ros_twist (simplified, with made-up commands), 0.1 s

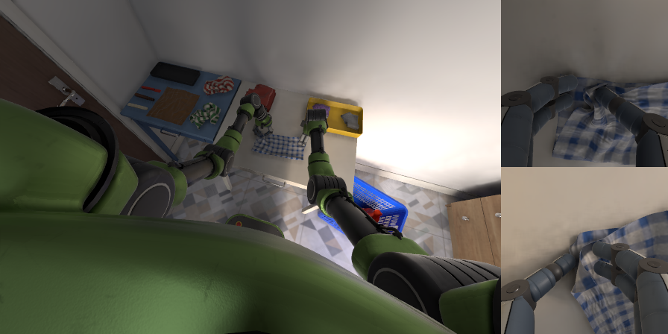R 664 -105 791, -19 2 -98, -98 10 19, 18, tips 0 -19 145, 12 17 146, -12 17 146. L 645 127 788, 0 0 -100, 8 -100 0, 21, tips 0 21 145, 12 -16 146, -12 -19 146. Base. Camera 91 18 1610, 37 12 -92, 31 -95 0

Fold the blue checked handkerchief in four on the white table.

right_twist: {linear: {x: 0.030, y: -0.003, z: -0.001}, angular: {x: 0.02, y: -0.25, z: 0.00}}
right_gripper: {position: 0.026}
right_thumb: {thumb_x: 0.000, thumb_y: 0.021, thumb_z: -0.007}
right_index: {index_x: 0.000, index_y: -0.012, index_z: -0.004}
right_middle: {middle_x: 0.000, middle_y: 0.000, middle_z: 0.000}
left_twist: {linear: {x: -0.010, y: 0.015, z: 0.002}, angular: {x: 0.00, y: 0.00, z: 0.00}}
left_gripper: {position: 0.034}
left_thumb: {thumb_x: 0.000, thumb_y: -0.025, thumb_z: -0.007}
left_index: {index_x: 0.000, index_y: 0.036, index_z: -0.002}
left_middle: {middle_x: 0.000, middle_y: 0.024, middle_z: -0.004}
cmd_vel: {linear: {x: 0.000, y: 0.000}, angular: {z: 0.00}}
